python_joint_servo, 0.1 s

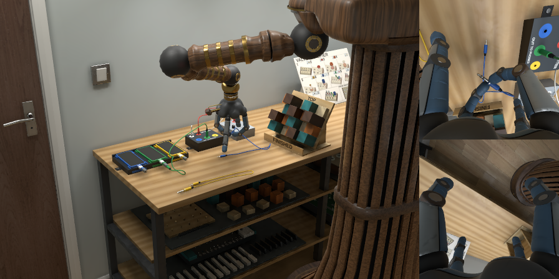R joints 100 83 -89 134 85 -96 -57, 411 -496 283, 0 0 -100, 0 100 0, 195, tips 0 -110 179, 109 0 179, 0 109 179, -109 0 179. L joints 72 83 -118 125 66 -66 -70, 510 321 89, 7 -7 -100, 63 78 -1, 6, tips 0 13 162, 124 0 174, 0 -13 162, -116 0 177. Torso joints 406. Base. Camera -1331 1165 938, 85 -34 -39, -38 -93 -1
right.servo_j([1.750, 1.441, -1.548, 2.332, 1.491, -1.676, -0.994])
right.gripper.move(0.195)
right.move_thumb(0.000, -0.110, 0.179)
right.move_index(0.109, 0.000, 0.179)
right.move_middle(0.000, 0.109, 0.179)
right.move_ring(-0.109, 0.000, 0.179)
left.servo_j([1.259, 1.455, -2.052, 2.187, 1.152, -1.160, -1.221])
left.gripper.move(0.006)
left.move_thumb(0.000, 0.013, 0.162)
left.move_index(0.124, 0.000, 0.174)
left.move_middle(0.000, -0.013, 0.162)
left.move_ring(-0.116, 0.000, 0.177)
torso.move(0.406)
base.move(0.000, 0.000, 0.000)

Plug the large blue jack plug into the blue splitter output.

right.servo_j([1.751, 1.441, -1.548, 2.332, 1.491, -1.676, -0.995])
left.servo_j([1.187, 1.418, -2.012, 2.124, 1.145, -1.171, -1.159])
left.gripper.move(0.000)
left.move_thumb(0.000, 0.007, 0.158)
left.move_index(0.129, 0.000, 0.171)
left.move_middle(-0.001, -0.007, 0.158)
